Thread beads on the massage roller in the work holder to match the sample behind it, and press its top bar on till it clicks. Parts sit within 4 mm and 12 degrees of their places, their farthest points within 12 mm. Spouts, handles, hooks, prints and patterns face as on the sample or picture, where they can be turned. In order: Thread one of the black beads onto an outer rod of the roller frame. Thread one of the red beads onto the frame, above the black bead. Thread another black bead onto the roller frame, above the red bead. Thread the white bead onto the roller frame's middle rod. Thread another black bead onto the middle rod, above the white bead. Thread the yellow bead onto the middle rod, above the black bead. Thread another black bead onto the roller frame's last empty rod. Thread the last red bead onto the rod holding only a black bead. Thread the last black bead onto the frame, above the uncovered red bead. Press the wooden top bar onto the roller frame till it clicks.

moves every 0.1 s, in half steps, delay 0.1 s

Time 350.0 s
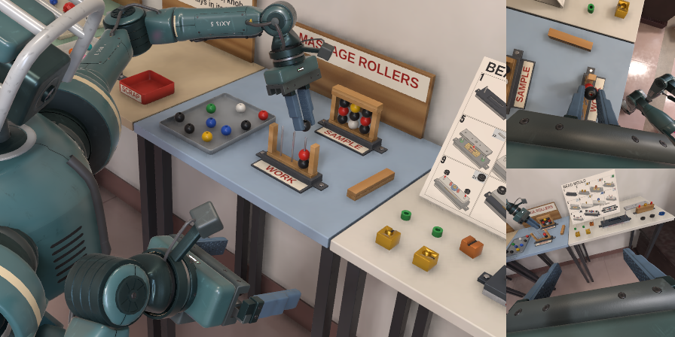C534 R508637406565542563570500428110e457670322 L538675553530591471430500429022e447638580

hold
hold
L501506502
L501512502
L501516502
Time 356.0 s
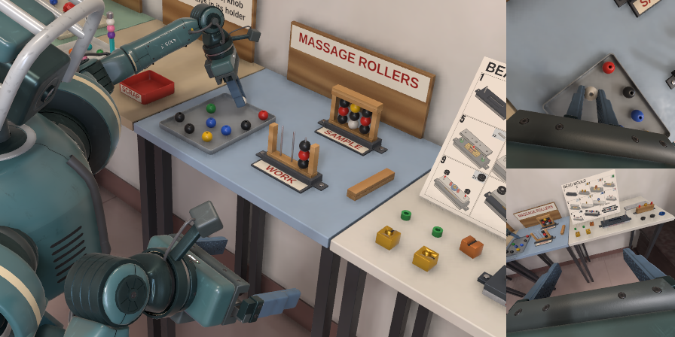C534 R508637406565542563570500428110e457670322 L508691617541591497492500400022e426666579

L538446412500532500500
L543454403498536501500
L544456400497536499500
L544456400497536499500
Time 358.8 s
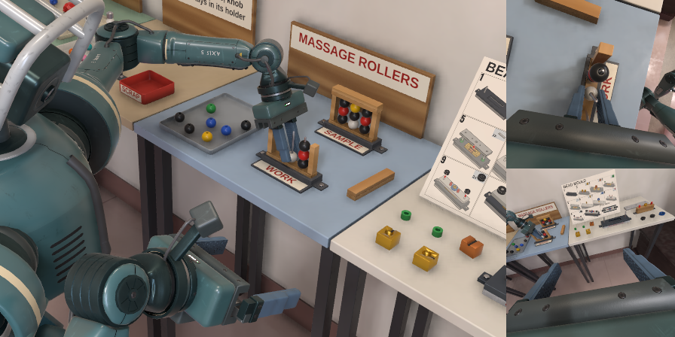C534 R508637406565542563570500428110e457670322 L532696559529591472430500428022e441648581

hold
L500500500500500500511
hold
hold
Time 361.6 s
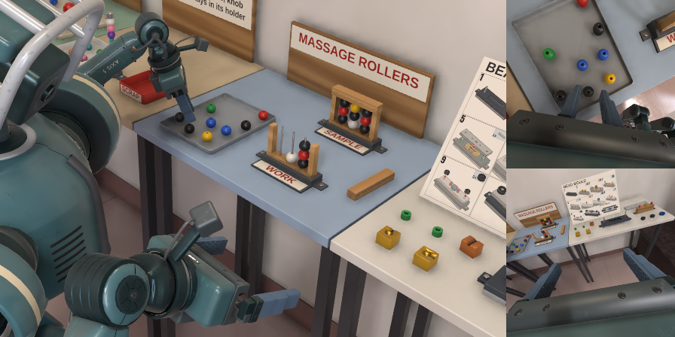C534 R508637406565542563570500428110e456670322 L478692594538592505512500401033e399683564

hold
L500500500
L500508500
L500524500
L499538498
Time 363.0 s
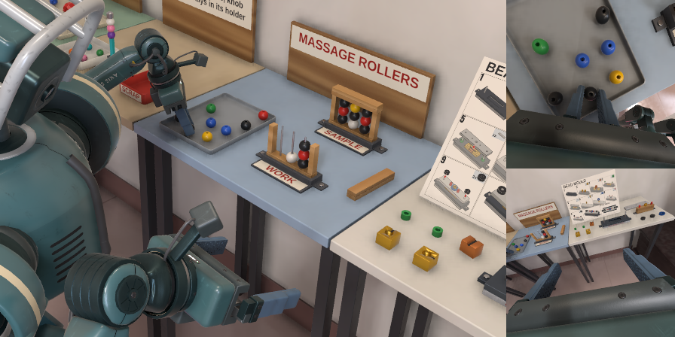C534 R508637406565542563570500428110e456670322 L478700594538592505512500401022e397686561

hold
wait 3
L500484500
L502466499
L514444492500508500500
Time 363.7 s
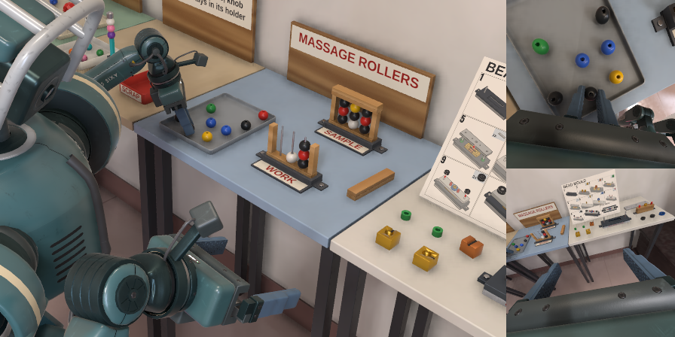C534 R508637406565542563570500428110e456670322 L478698594538592505512500401022e397685562

L532430483500516500500
L554434468500526500500
L569448457500534500500
L576458452500538500500
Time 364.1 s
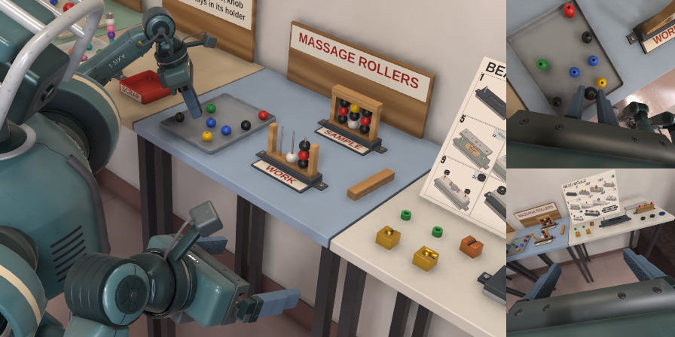C534 R508637406565542563570500428110e456670322 L486686589538593500499500400022e407677571

L578460454499538498500
L578462452499538498500
L578462452499538498500
L578466452499538498500
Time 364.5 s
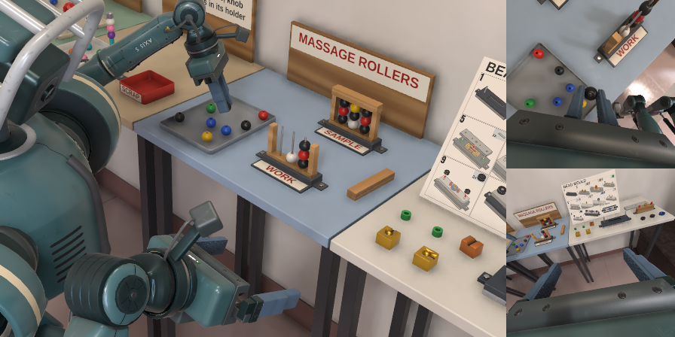C534 R508637406565542563570500428110e456670322 L500679580537593491475500403022e417670576

L579472451499538498500
L579482451500538500500
L581492450500536500500
L579500451499536498500
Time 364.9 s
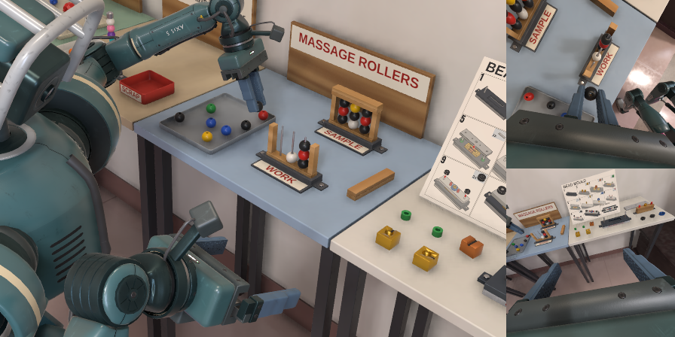C534 R508637406565542563570500428110e456670322 L518673568532593480446500416022e434653581

L574506453499534498500
L555514465499522498500
L532520478500510500500
L514516492
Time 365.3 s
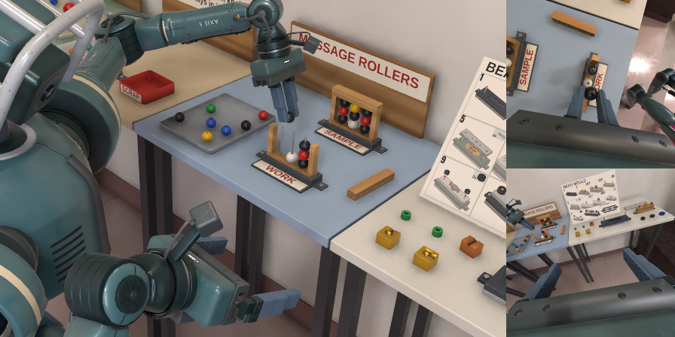C534 R509638405565542563570500428110e456670322 L531675559527593474431500428022e444643581

hold
L500500500499500498500
hold
hold
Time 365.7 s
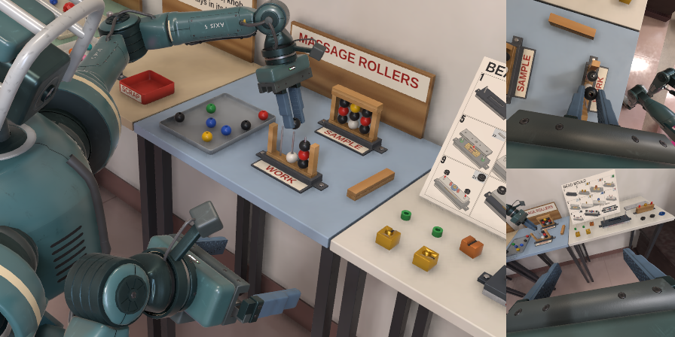C534 R508637406565542563570500428110e456670322 L532676558527592473430500428022e444643581

L500506500
L500514500
L500520500
L499526498500502500500
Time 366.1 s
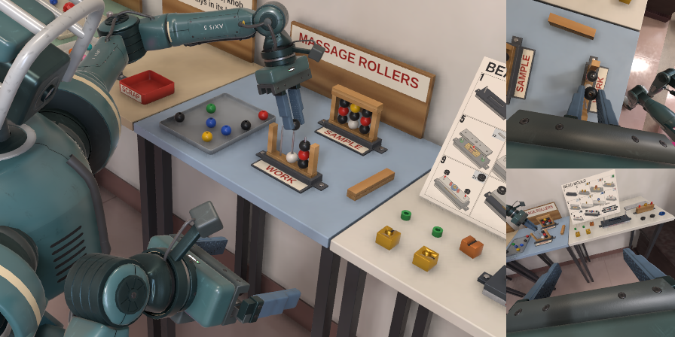C534 R508637406565542563570500428110e456670322 L532678558528592473430500428022e443644581

L499544498
L499560498
L500554500
L500536500
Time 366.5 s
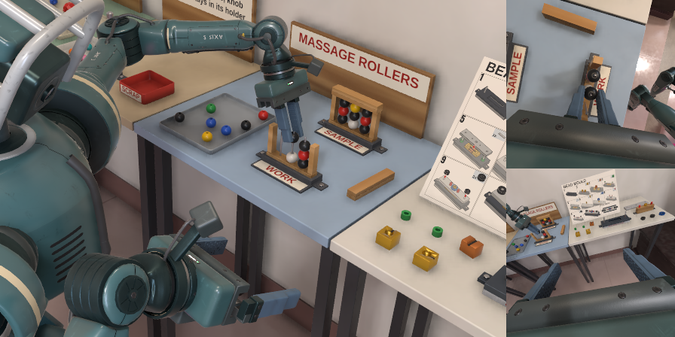C534 R508637406565542563570500428110e456670322 L532686558527592473430500429022e442645581

L500518500
hold
hold
hold
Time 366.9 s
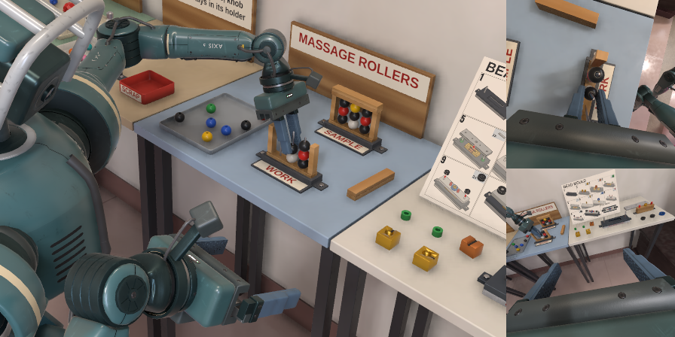C534 R508637406565542563570500428110e456670322 L532691558527592473430500429022e442646581

L500500500500500500511
hold
hold
hold
L500490500
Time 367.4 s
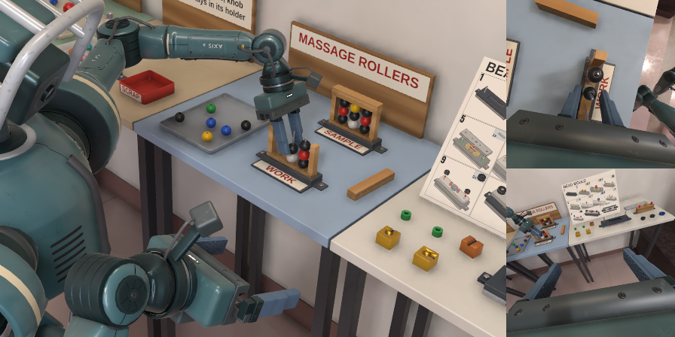C534 R508637406565542563570500428110e456670322 L532691558527592473430500429033e442646581

L500472500
L500444500
L497416503500498500500
L478416515500490500500
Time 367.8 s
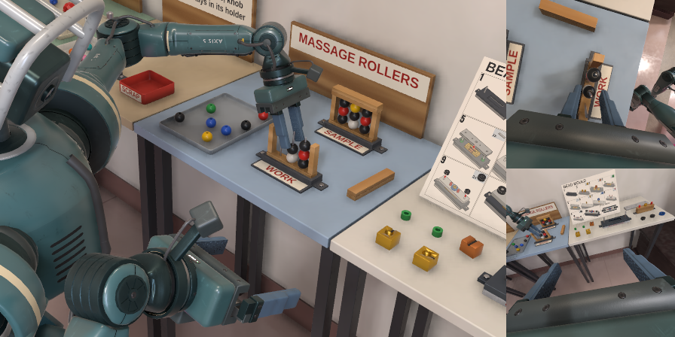C534 R508637406565542563570500428110e456670322 L532683558528592473430500429033e443644581

L442444534501478502500
L412480550501468502500
L402500556500462500500
L406514555498460501500
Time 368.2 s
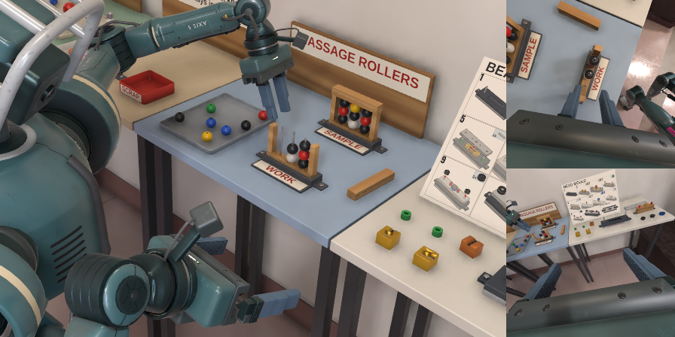C534 R508637406565542563570500428110e456670322 L519673566532592478443500418033e432658581

L415528551499460503500e434578481
L424540546501458502500e436566476
L432550540501458502500e431552474
L435556537501460502500e428542471
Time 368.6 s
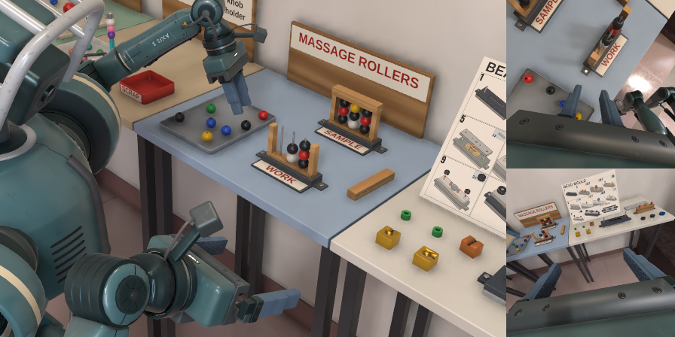C534 R508637406565542563570500428110e456670322 L502678577537592488469500405033e418673576

L434562539501464502500e430542465
L441556535501474502500e441540465
L456544524501486502500
L474526515
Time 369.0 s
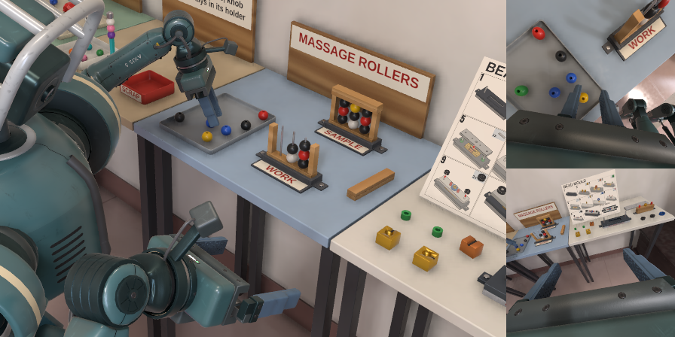C534 R508637406565542563570500428110e457670322 L490690584538592497491500400033e406680569

hold
L498502501500500500500
hold
L500500500
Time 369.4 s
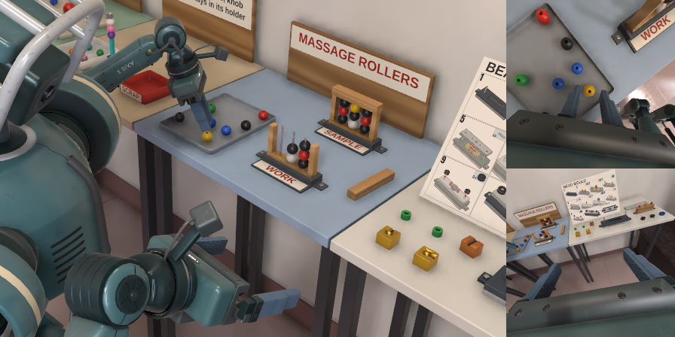C534 R508637406565542563570500428110e457670322 L488692585538593497493500400033e405681568

L500510500
L500524500
L499536498
L499540498
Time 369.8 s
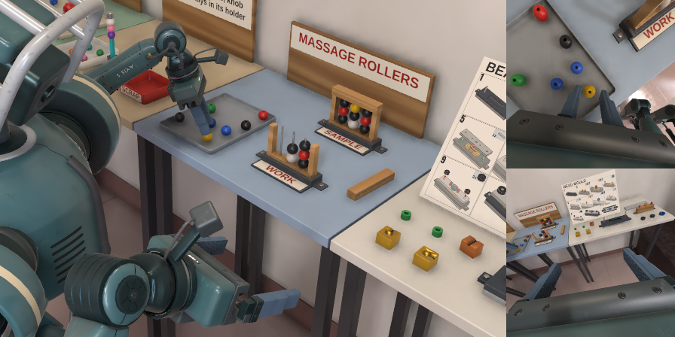C534 R508637406565542563570500428110e457670322 L488697585538593497493500400033e403683567

L499534498
hold
hold
hold
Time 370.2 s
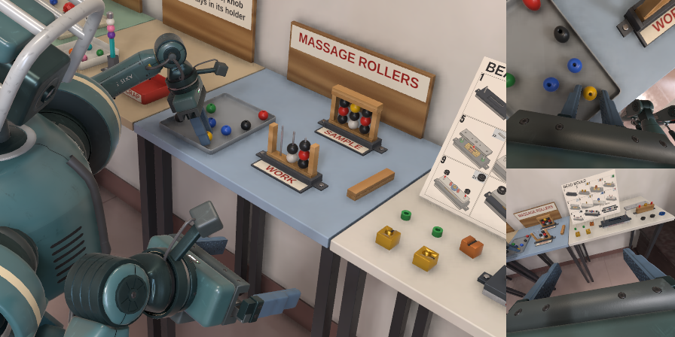C534 R508637406565542563570500428110e457670322 L488701585538593497493500400033e402684566

L500500500500500500467
hold
hold
hold
hold
